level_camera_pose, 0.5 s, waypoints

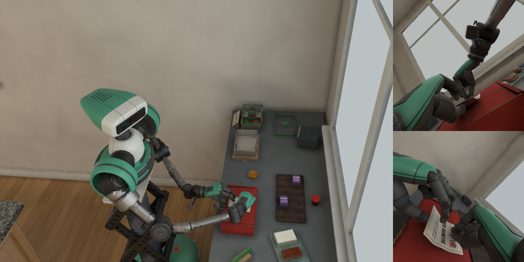R 101 1509 1229, 19 90 38, 40 -43 81, 0, tips 15 40 123, 24 48 125, 6 49 124, -10 41 60, -22 41 55. L 30 1492 1242, 81 57 -14, -56 82 10, 14, tips 15 -31 124, 24 -60 125, 6 -61 125, -10 -42 60, -22 -40 54. Base. Camera 1607, -6 64 77, 100 10 0
R525877557519590538540457581000t500500500i500500500m500500500r500500500l500500500 L507873560581557486444582510014t500500500i500500500m500500500r500500500l500500500 B500500500

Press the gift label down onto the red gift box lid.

R525881557520590538540457581000t503525487i497492495m499488493r500501498l500500498 L507873560581557486444582510017t501502501i500499501r500503505l501500506
